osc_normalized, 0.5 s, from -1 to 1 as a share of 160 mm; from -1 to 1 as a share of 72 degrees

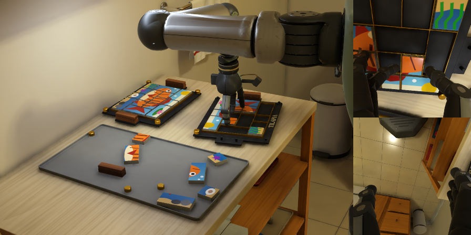R 405 72 1057, 0 0 -100, 0 100 0, 126, tips 0 -75 145, 23 74 147, 0 74 147, -23 74 147. L 399 453 894, 3 0 -100, -100 6 -3, 45, tips 0 33 145, 23 -79 145, 0 -30 147, -23 -79 144. Base. Camera -1057 202 1632, 86 25 -45, 25 -97 -6

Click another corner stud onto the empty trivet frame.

[0.000, 0.000, 0.000, 0.000, 0.000, 0.000, -1.00, 0.000, 0.000, 0.000, 0.000, 0.000, 0.000, 0.000, 0.000, 0.000, 0.000, 0.000, 0.000, -0.006, -0.001, 0.091, 0.000, 0.000, 0.000, 0.22, 0.000, 0.000, 0.000, 0.000, -0.117, -0.078, 0.000, -0.006, 0.000, 0.000, -0.141, -0.090, 0.000, 0.000, 0.000]
